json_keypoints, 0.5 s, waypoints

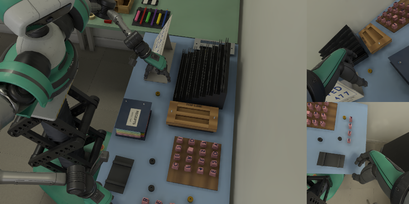R 310 -377 148, -36 42 -83, 79 -34 -51, 31, tips 15 24 124, 24 70 125, 6 70 125, -10 40 66, -22 39 60. L 414 190 117, 0 0 -100, -100 1 0, 64, tips 15 7 124, 15 -100 125, 7 -43 74, -10 -40 66, -22 -39 59. Base. Camera 562 -761 1184, -11 60 -79, 98 18 0
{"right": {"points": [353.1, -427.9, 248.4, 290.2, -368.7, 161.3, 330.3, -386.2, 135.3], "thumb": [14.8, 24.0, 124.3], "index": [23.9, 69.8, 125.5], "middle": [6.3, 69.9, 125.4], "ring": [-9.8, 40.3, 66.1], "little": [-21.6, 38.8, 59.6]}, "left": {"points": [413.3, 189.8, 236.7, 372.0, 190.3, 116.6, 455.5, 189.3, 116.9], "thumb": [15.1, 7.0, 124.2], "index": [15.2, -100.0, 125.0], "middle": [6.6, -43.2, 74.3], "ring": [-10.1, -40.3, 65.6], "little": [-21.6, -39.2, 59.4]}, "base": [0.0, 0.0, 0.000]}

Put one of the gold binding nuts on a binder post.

{"right": {"points": [353.6, -427.9, 248.2, 291.0, -369.1, 160.7, 330.8, -386.6, 135.0], "thumb": [14.9, 24.4, 124.3], "index": [23.9, 69.5, 125.4], "middle": [6.3, 69.7, 125.4], "ring": [-9.8, 40.4, 66.3], "little": [-21.4, 38.8, 59.6]}, "left": {"points": [413.3, 189.8, 211.7, 389.0, 190.1, 91.6, 438.4, 189.5, 91.8], "thumb": [16.2, -15.7, 107.0], "index": [16.2, -74.5, 108.1], "middle": [6.6, -43.2, 74.2], "ring": [-10.1, -40.4, 65.7], "little": [-21.3, -38.9, 59.8]}, "base": [0.1, -0.3, 0.000]}
